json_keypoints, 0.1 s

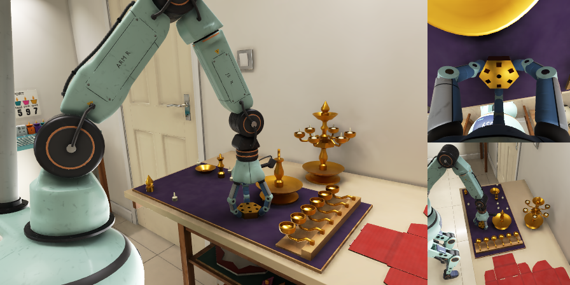R 346 -180 25, 1 -1 -100, -77 -64 0, 55, tips 0 -35 146, 31 18 146, -31 18 146. Base. Camera -299 -571 418, 76 60 -25, 60 -79 -6
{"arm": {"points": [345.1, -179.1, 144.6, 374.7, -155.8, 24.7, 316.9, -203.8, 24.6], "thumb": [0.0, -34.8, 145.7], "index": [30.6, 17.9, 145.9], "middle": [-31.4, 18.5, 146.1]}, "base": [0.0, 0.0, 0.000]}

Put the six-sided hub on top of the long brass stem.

{"arm": {"points": [346.2, -179.4, 165.1, 370.1, -160.6, 45.2, 323.8, -199.4, 45.1], "thumb": [0.0, -5.6, 132.3], "index": [-5.1, -2.6, 125.3], "middle": [5.5, -3.1, 124.5]}, "base": [-0.2, -0.1, 0.000]}
